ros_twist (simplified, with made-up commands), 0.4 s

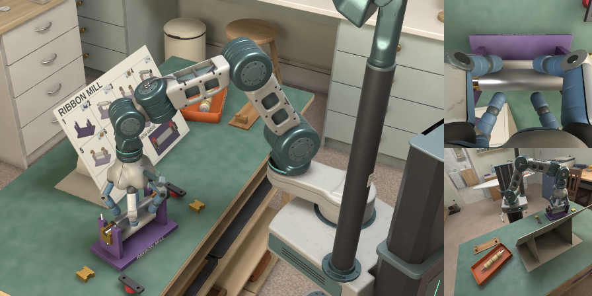R 369 432 101, 0 0 -100, 59 81 0, 65, tips 0 -42 157, 41 0 157, 0 42 157, -42 0 157. Base. Camera -579 1028 1090, 59 -55 -59, -67 -74 2

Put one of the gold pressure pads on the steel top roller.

twist: {linear: {x: -0.007, y: 0.056, z: 0.134}, angular: {x: 0.00, y: 0.00, z: 0.00}}
gripper: {position: 0.081}
thumb: {thumb_x: 0.000, thumb_y: -0.001, thumb_z: 0.003}
index: {index_x: 0.002, index_y: 0.000, index_z: 0.000}
middle: {middle_x: 0.000, middle_y: 0.002, middle_z: 0.000}
ring: {ring_x: -0.003, ring_y: 0.000, ring_z: 0.000}
cmd_vel: {linear: {x: 0.000, y: 0.000}, angular: {z: 0.000}}
